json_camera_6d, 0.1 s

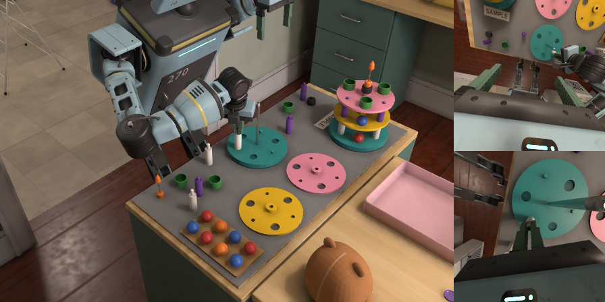R 35 -69 1497, 8 60 80, 97 14 -20, 8. L 140 -364 1396, 1 77 64, -69 47 -55, 110. Base. Camera 1022, -1 -76 -65
{"right": {"position": [0.035, -0.069, 1.497], "rotation": [0.230, -0.790, 0.568, 0.970, 0.141, -0.197], "gripper": 0.008}, "left": {"position": [0.140, -0.364, 1.396], "rotation": [0.722, 0.438, -0.535, -0.691, 0.470, -0.548], "gripper": 0.110}, "base": [0.000, 0.000, 0.000]}

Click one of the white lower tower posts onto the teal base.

{"right": {"position": [0.036, -0.058, 1.507], "rotation": [0.231, -0.790, 0.568, 0.970, 0.144, -0.194], "gripper": 0.000}, "left": {"position": [0.141, -0.364, 1.396], "rotation": [0.722, 0.438, -0.535, -0.691, 0.470, -0.548], "gripper": 0.110}, "base": [0.000, 0.000, 0.000]}
